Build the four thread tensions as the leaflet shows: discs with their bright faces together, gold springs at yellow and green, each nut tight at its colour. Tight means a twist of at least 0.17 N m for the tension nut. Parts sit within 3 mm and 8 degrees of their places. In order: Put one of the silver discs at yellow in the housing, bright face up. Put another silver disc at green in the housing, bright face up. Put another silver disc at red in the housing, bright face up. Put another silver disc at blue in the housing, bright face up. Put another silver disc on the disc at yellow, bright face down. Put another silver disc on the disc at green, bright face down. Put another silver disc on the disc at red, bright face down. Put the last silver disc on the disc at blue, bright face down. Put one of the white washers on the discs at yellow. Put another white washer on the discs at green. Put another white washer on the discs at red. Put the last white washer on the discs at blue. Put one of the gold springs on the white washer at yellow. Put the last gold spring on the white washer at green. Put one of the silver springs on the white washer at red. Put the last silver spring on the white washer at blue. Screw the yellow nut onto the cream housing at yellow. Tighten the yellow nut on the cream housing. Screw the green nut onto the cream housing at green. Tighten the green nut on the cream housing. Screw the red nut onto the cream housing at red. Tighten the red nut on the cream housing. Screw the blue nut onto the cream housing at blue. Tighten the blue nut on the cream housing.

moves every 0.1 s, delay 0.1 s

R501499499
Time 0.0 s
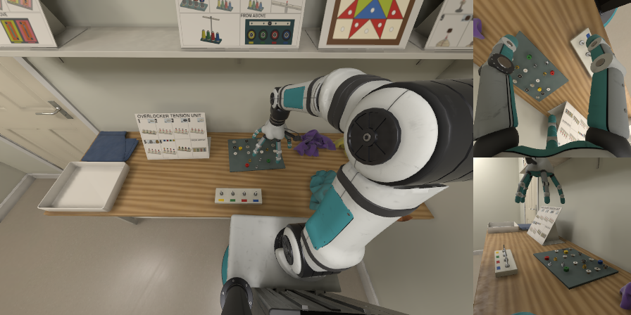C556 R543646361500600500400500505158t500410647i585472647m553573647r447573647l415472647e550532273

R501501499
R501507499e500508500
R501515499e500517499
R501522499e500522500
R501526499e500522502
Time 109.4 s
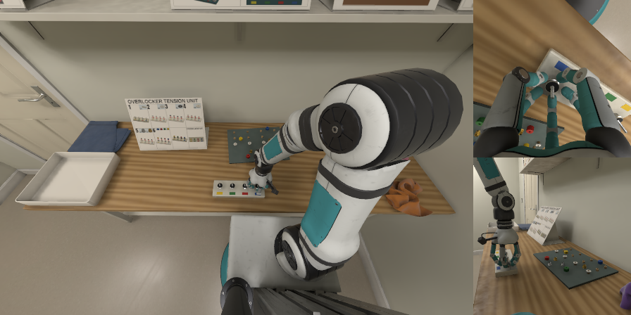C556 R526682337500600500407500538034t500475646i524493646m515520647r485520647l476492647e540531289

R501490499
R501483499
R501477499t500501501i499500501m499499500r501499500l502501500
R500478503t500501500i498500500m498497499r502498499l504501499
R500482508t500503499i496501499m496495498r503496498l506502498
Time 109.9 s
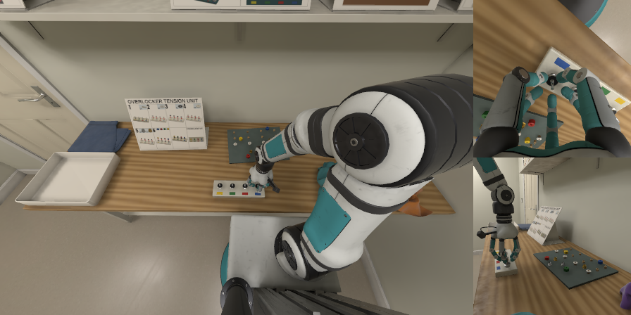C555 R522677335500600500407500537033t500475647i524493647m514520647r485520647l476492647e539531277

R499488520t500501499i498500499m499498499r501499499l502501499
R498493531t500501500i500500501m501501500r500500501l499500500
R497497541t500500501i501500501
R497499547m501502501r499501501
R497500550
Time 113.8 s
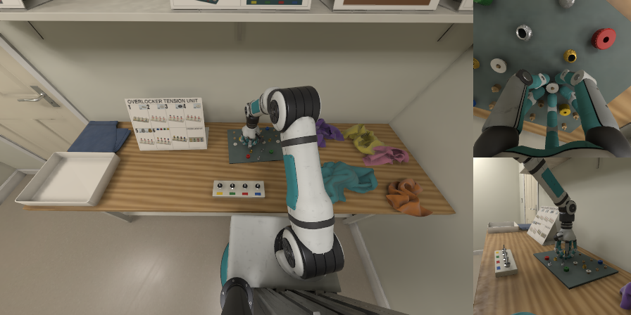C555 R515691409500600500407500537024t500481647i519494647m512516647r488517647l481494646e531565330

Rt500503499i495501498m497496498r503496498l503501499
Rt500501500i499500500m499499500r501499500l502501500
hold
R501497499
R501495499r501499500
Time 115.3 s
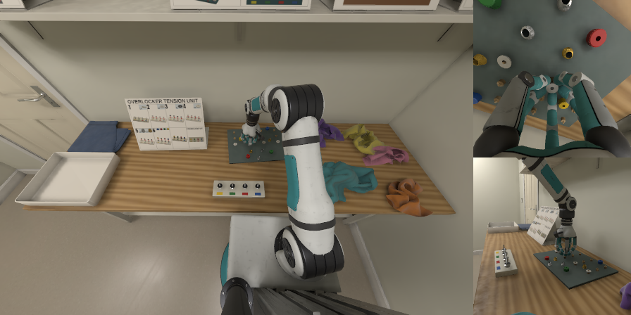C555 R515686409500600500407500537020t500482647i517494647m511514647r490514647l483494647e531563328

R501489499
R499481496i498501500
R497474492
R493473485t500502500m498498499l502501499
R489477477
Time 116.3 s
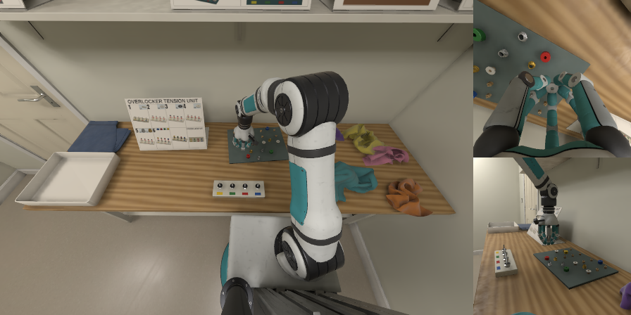C555 R501673384500600501407500537019t500482647i517494647m510514647r490514646l483495647e528546309

R475499454
R475499454i498501498
R476499453
R476499454
R476499454
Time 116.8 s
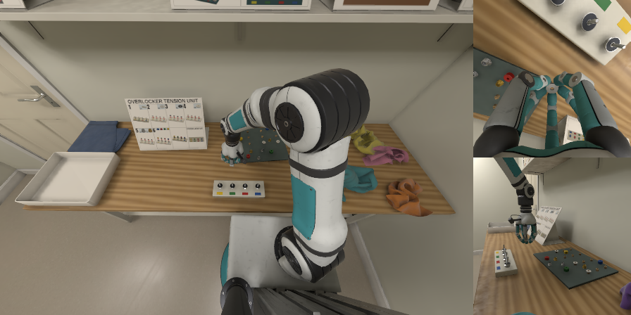C555 R488673359500600501407500537019t500483646i517495646m510514647r489514646l483495646e525539295

R476500455r502498500
R477500457
R481501464i498500500
R486503472m499498498
R491505481
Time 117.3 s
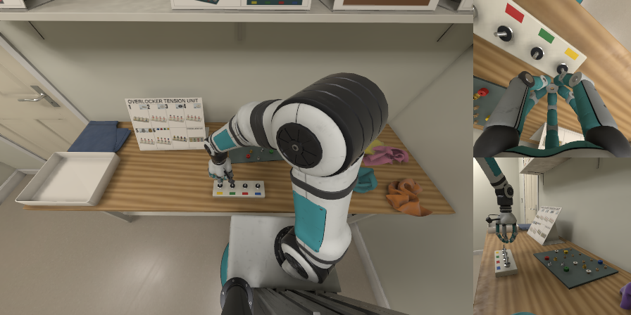C555 R480671341500600501407500538019t500483646i517494647m510514647r490514647l483495646e526533288

R494506489
R498504495
R500502498
Rm498498499r501497498
hold
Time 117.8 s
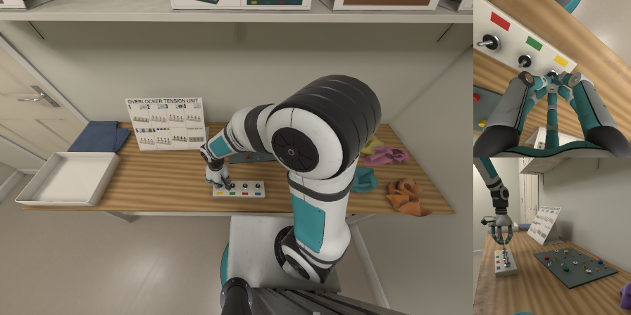C556 R478673338500600500407500538019t500482647i517494647m511514646r490514647l483495646e524534288

hold
Rm498498500
Rr501498499
R501500499
R501502499
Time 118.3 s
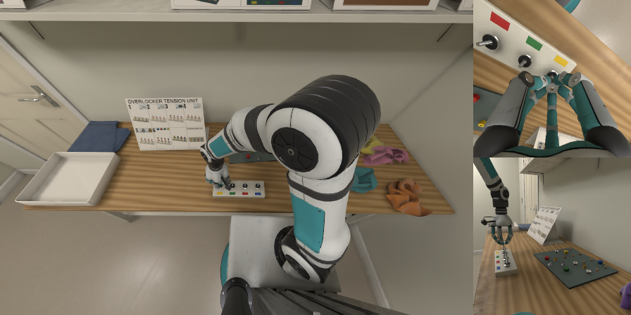C556 R478673338500600500407500538019t500482647i517494647m510514647r490514646l483495646e524534288

R501504499i497501499
R501504500l503501500
R501503500
R501502499
R501502499
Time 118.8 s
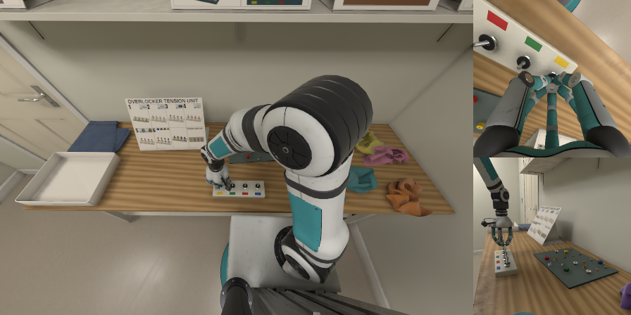C556 R478675338500600500407500538019t500482647i517494647m510514647r489514647l483495647e523534289

R501502499i498501498m499498498
R501502499l503500498
Rr502498499
hold
Rl502501498
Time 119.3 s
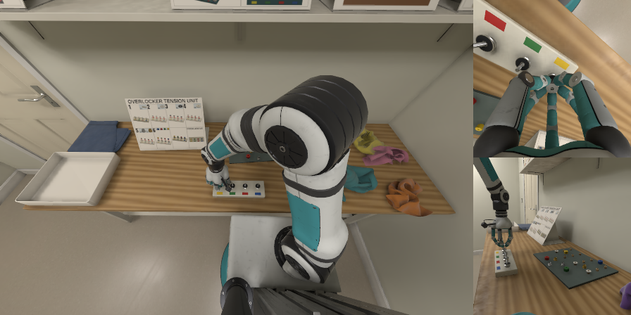C555 R474679335500600500407500537019t500482647i517495646m510514646r490514647l484494647e519538288

hold
hold
R501501500
R501503500t500502500
R501506500i498501500m498498500
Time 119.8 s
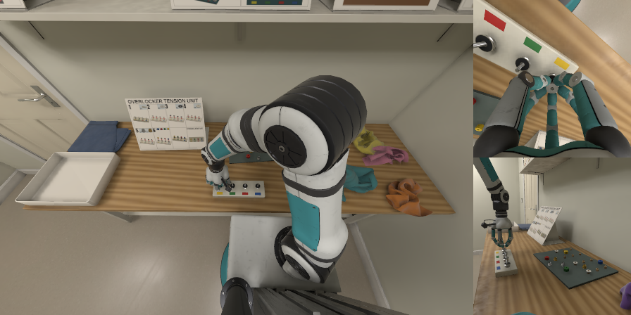C555 R478677338500600500407500538019t500482647i517495646m510514646r490514647l483494646e522535291

R501508499
R501510499t500502499
R501508499i497501499
R501504500
R501501500t500499499i500500499m500500499r500500499l500500499
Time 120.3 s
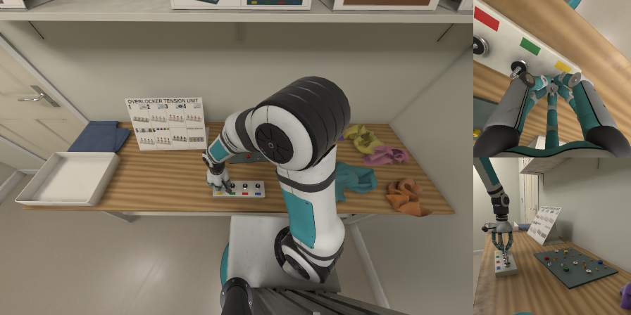C555 R475684335500600500407500537019t500483647i517495647m510514647r490514647l483494646e517540291

R501501499t500494499i504498499m503504499r497504499l496499500
Rt500494499i505498499m503505498r496504499l495499500
Rt500494499i505498499m503505498r496505499l495499500
Rt500498500i503499500m502503500r498503500
Rt500500501m501501501r499501501l498499501
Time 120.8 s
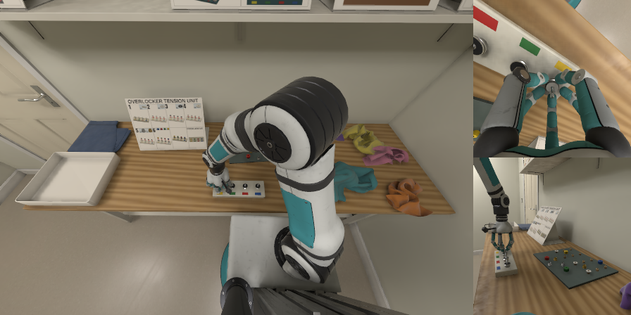C555 R475685335500600500407500537032t500476646i522493646m514520646r486519646l478493646e516540291

Ri501500501
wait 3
R501495499
R501489499
R501482499
R501478500
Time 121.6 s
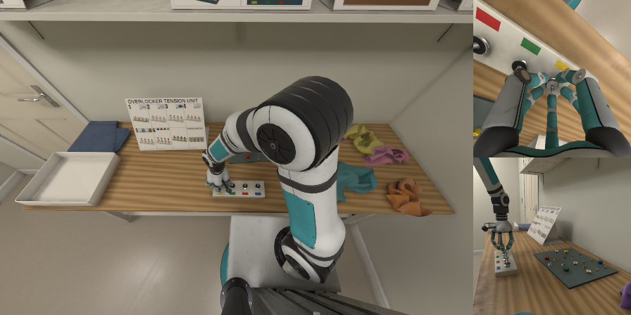C555 R475682335500600500407500537031t500477647i523493647m514519646r486519646l477493647e519538288

R502479504
R503483510
R506489520
R508493531
R512497540
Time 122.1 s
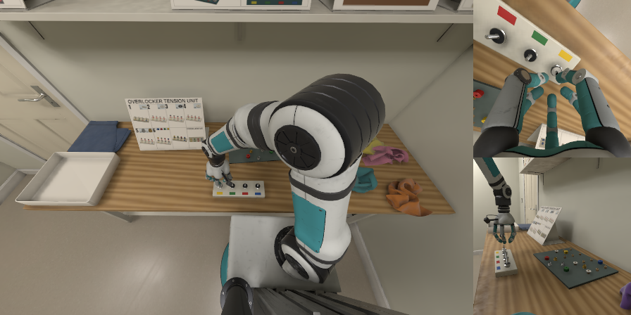C555 R480670345500600500407500538031t500477647i523493647m514519646r486519646l477493647e525534291

R513499546
R514500548
R514499549
R514499548
R514499548
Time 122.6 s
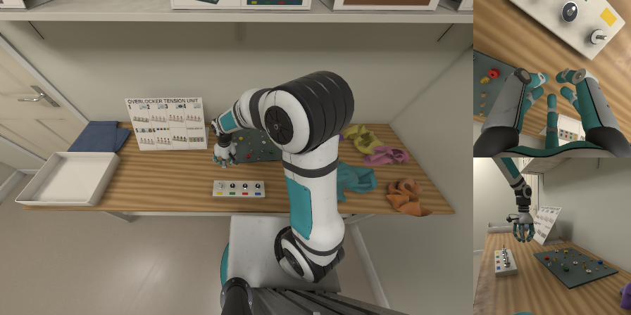C555 R483673368500600499407500537031t500477647i523493647m514519646r486519646l477493647e521544303

R514499548
R514499548
R513499546
R513500543
R511501537
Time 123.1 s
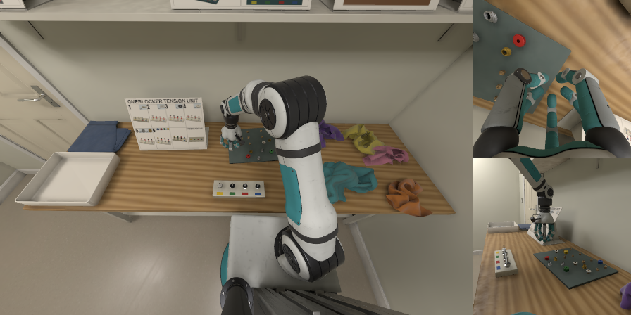C555 R490673394500600499407500537031t500477647i523493647m514519646r486519646l477493647e522554318

R509502529
R506503519
R504504511
R502503504
R501502500
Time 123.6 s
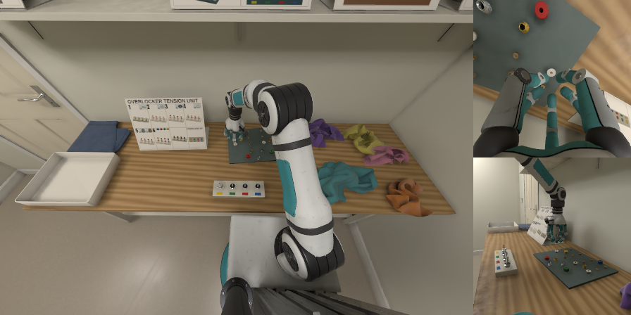C555 R493675407500600500407500537031t500477647i523493647m514519646r486519646l477493647e522560324

hold
hold
hold
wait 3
R501502499
R501507499
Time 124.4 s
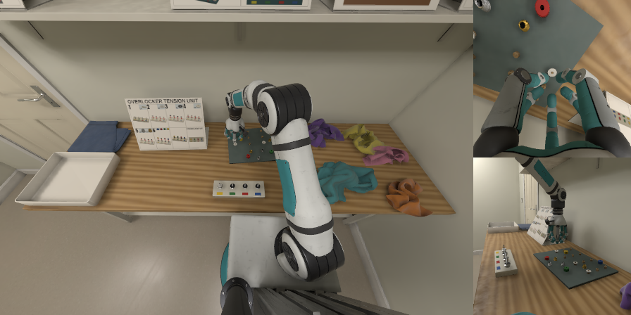C555 R493676407500600500407500537031t500477647i523493647m514519646r486519646l477493647e522561324

R501515499
R500520500
R500523499
R501522499
R501517499
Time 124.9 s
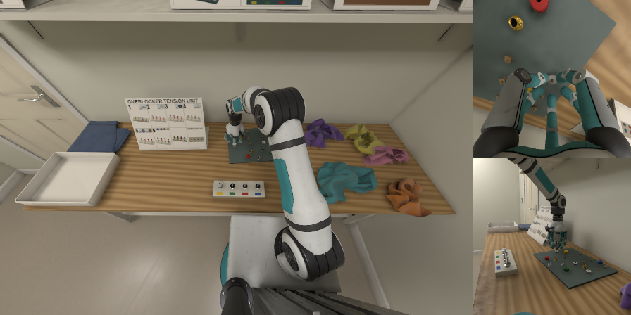C555 R493687407500600500407500537031t500477647i523493647m514519646r486519646l477493647e521566328

R501510499
R501505498
R501502499
hold
R501499499
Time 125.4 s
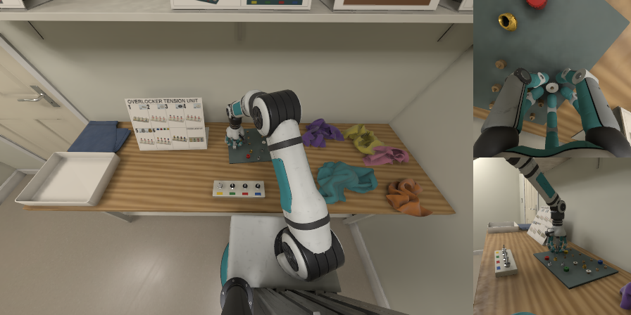C555 R493691407500600500407500537031t500477647i523493647m514519646r486519646l477493647e520567329

Rt500502500i498500500r501499500l502501500
Rt500505500i495501500m498497500r503497500l505502500
Rt500505500l505502500
Rt500504500i495502500m498497500r503496500l505501500
Rt500501500i499501500r501499500l501500499
Rt500504498i495502497m497496498r503496498l506502497
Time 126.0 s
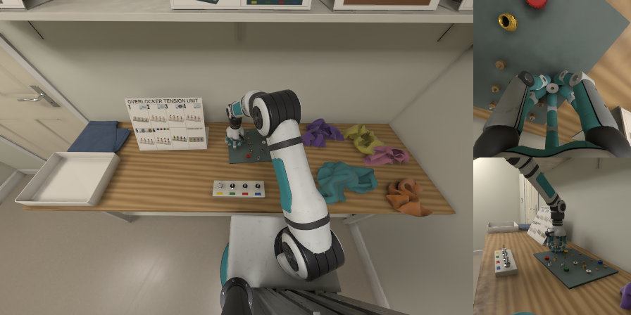C555 R493691407500600500407500537022t500482647i518494647m512516646r489516646l483494646e520567329

Rt500501500i499500500m499498500r501499500l501500500
R501498499i499500500m501500500
R501496499t500503499i495502498m498497498r503495498l504501498
R501493499t500504498i494502497m497496498r503495497l505502497
R501491499t500504498
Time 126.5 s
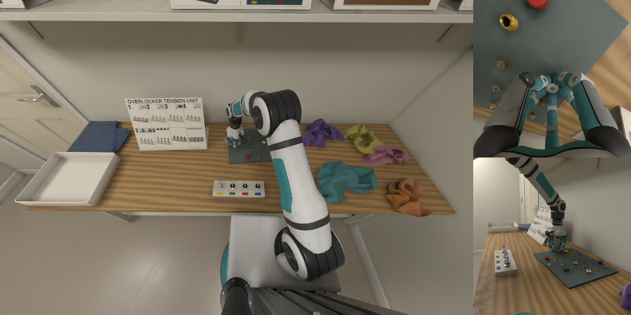C555 R493689407500600500407500537019t500483646i516495646m511515645r490514646l484495646e521567329

R501491499m498497499
R501492499
Rr503496498
Rm497497498l503501499
R500498499
